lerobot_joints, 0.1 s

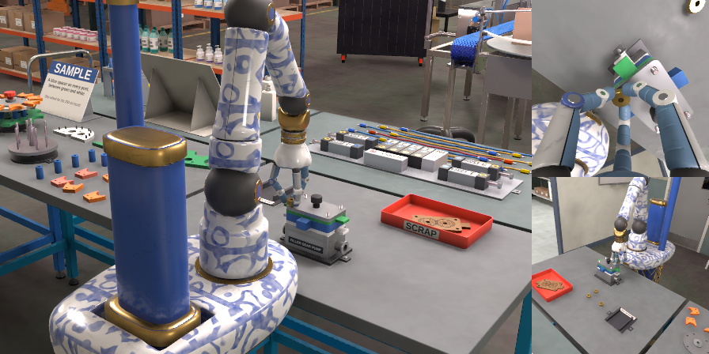R joints -21 9 -6 131 2 40 85, 373 85 132, 0 0 -100, 32 -95 -1, 18, tips 0 -16 146, 17 1 145, -11 14 145. Torso joints 579. Base. Camera -877 -813 784, 73 57 -36, 62 -79 1
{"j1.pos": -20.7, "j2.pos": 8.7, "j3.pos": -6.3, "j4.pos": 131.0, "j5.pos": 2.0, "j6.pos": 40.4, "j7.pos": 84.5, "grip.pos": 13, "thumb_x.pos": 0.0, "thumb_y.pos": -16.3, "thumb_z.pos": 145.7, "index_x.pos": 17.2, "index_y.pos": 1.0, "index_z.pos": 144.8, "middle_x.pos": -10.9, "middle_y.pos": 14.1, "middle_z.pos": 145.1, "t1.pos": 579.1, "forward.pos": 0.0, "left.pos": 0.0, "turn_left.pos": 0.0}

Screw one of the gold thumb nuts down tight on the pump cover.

{"j1.pos": -19.7, "j2.pos": 8.8, "j3.pos": -5.2, "j4.pos": 130.9, "j5.pos": 1.7, "j6.pos": 40.4, "j7.pos": 76.2, "grip.pos": 2, "thumb_x.pos": 1.0, "thumb_y.pos": 4.7, "thumb_z.pos": 133.7, "index_x.pos": -16.3, "index_y.pos": 4.3, "index_z.pos": 126.8, "middle_x.pos": 7.0, "middle_y.pos": -15.1, "middle_z.pos": 125.8, "t1.pos": 579.2, "forward.pos": -0.1, "left.pos": 0.0, "turn_left.pos": 0.0}
